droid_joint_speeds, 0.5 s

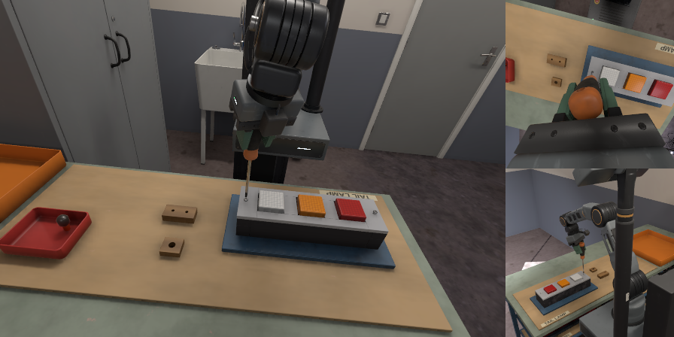R joints 1 25 90 -9 86 158, 481 -33 246, -35 -15 -92, -41 91 0, 33. Torso joints 559. Base. Camera 880 -28 461, -81 0 -58, -7 99 8

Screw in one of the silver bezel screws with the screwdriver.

[-0.22, -0.37, 0.53, -0.50, -0.63, -1.57, 1.00, 0.000, 0.000, 0.000, 0.000]
